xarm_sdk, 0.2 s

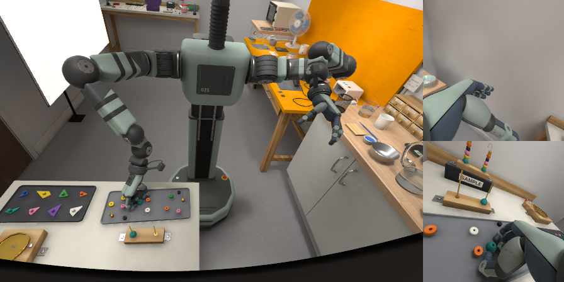R 478 -270 4, 21 26 -94, 77 -64 -1, 15, tips 14 20 90, 14 58 92, 5 36 62, -9 34 55. L 457 260 351, 60 -61 -52, -68 -73 8, 81, tips 13 10 103, 18 -89 104, 3 -89 105, -11 -90 102. Base. Camera 861 -95 682, -72 11 -68, 7 99 9
right.set_servo_cartesian([477.5, -269.9, 4.0, -179.5, -19.5, 50.1])
right.set_gripper_position(156)
right.move_thumb(13.9, 20.0, 90.4)
right.move_index(14.0, 58.5, 91.6)
right.move_middle(5.3, 36.4, 62.4)
right.move_ring(-8.7, 33.7, 55.0)
left.set_servo_cartesian([456.6, 260.0, 351.0, 171.6, -58.6, -35.6])
left.set_gripper_position(850)
left.move_thumb(12.6, 10.3, 103.3)
left.move_index(17.7, -89.0, 104.3)
left.move_middle(3.4, -89.5, 105.3)
left.move_ring(-10.6, -90.1, 102.1)
base.move(0.0, 0.0, 0.0)

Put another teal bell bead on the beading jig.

right.set_servo_cartesian([477.1, -270.6, 1.4, -179.4, -19.5, 50.1])
right.set_gripper_position(161)
right.move_thumb(13.9, 20.1, 90.4)
right.move_index(13.7, 57.9, 91.5)
right.move_middle(5.3, 36.4, 62.5)
right.move_ring(-8.7, 33.9, 54.2)
left.set_servo_cartesian([456.3, 260.2, 351.1, 171.6, -58.6, -35.6])
base.move(-0.1, 0.0, 0.0)
